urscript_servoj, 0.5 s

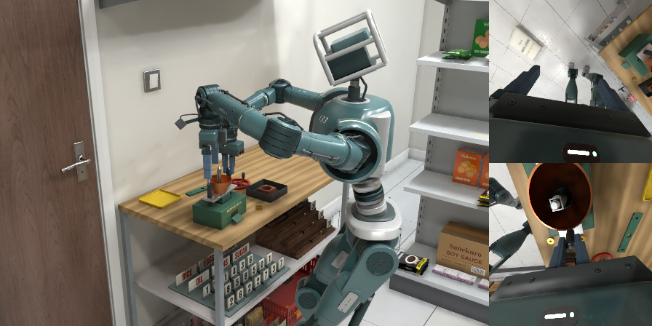R joints 95 46 -102 104 -88 81 -9, 457 -200 169, 0 0 -100, 92 -40 0, 17. L joints 122 49 -104 100 112 -97 50, 442 237 354, 0 0 -100, 0 -100 0, 110. Torso joints 413. Base. Camera 184 1636 904, 11 -93 -35, -99 -11 0
servoj([1.6605, 0.8000, -1.7836, 1.8071, -1.5443, 1.4140, -0.1612]) # right
rq_move(216) # right
servoj([2.1290, 0.8635, -1.8148, 1.7530, 1.9546, -1.6921, 0.8677]) # left
rq_move(0) # left
set_torso([0.413])
set_base([0.000, 0.000, 0.0000])

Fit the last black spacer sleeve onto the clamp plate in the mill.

servoj([1.6284, 0.7958, -1.7958, 1.8007, -1.5734, 1.3836, -0.1588]) # right
rq_move(252) # right
servoj([2.1284, 0.8628, -1.8151, 1.7515, 1.9545, -1.6919, 0.8670]) # left
set_base([0.000, 0.000, 0.0004])
